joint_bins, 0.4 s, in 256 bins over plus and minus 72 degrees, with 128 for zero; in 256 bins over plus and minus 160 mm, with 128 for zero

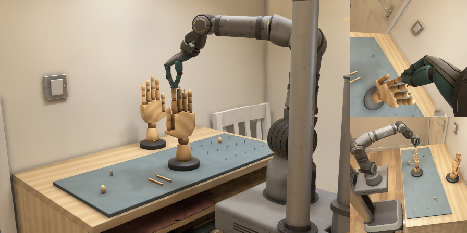R joints -70 -18 -52 97 -16 57 2, 457 64 298, 1 0 -100, 96 28 1, 0, tips 13 35 104, 21 42 106, 5 39 103. Torso joints 513. Base. Camera -518 925 474, 73 -65 -21, -67 -75 -3

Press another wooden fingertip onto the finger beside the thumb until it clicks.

128 128 128 126 129 130 127 0 127 121 130 130 135 130 128 130 128 128 128 128 128
